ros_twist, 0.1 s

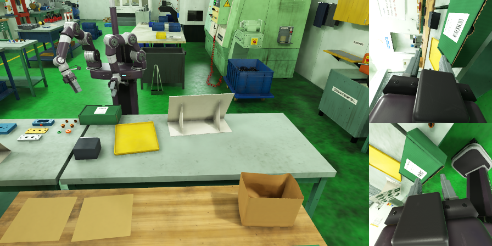R 489 -192 1050, 13 42 -90, -66 -64 -40, 50. L 428 32 1018, 98 1 -21, -21 0 -98, 50. Base. Camera 2112 466 1695, -87 5 -49, 5 100 2

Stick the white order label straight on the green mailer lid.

finished: true
